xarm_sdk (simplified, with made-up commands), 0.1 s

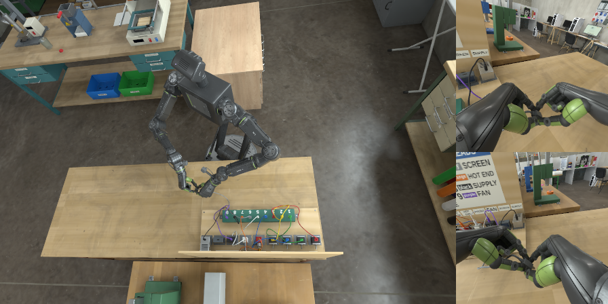R 484 231 107, -21 63 -75, 96 28 -3, 3, tips 14 34 124, 16 59 126, 7 45 63, -10 43 56, -22 42 51. L 479 250 117, 18 -69 -70, -94 -32 7, 1, tips 14 -35 124, 17 -56 126, 6 -45 63, -10 -42 56, -22 -42 51. Base. Camera 584 828 1492, -26 -38 -89, -61 78 -15
right.set_servo_cartesian([483.8, 231.4, 106.7, -177.5, -41.4, 104.4])
right.set_gripper_position(28)
right.move_thumb(14.5, 33.9, 124.1)
right.move_index(15.7, 59.3, 126.0)
right.move_middle(6.5, 44.9, 62.8)
right.move_ring(-9.7, 43.2, 55.7)
right.move_little(-21.8, 41.8, 50.7)
left.set_servo_cartesian([479.3, 250.5, 117.1, 174.2, -45.0, -66.9])
left.set_gripper_position(6)
left.move_thumb(14.3, -34.9, 124.5)
left.move_index(16.8, -56.2, 125.7)
left.move_middle(6.1, -45.0, 63.1)
left.move_ring(-10.0, -42.4, 56.1)
left.move_little(-22.1, -42.2, 50.8)
base.move(0.0, 0.0, 0.0)

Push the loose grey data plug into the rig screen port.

right.set_servo_cartesian([483.5, 232.4, 106.8, -177.5, -41.4, 104.5])
right.set_gripper_position(140)
right.move_thumb(14.9, 24.4, 124.0)
right.move_index(14.7, 68.4, 125.0)
right.move_middle(6.5, 44.9, 65.8)
right.move_ring(-9.7, 41.7, 59.7)
right.move_little(-21.4, 40.3, 53.7)
left.set_servo_cartesian([479.3, 249.6, 116.7, 174.3, -45.0, -67.0])
left.set_gripper_position(0)
left.move_thumb(16.7, -52.1, 118.9)
left.move_index(19.1, -38.9, 118.5)
left.move_middle(6.0, -44.9, 63.3)
left.move_ring(-10.3, -42.3, 56.3)
left.move_little(-21.4, -41.3, 51.3)
base.move(-0.1, 0.1, 0.0)
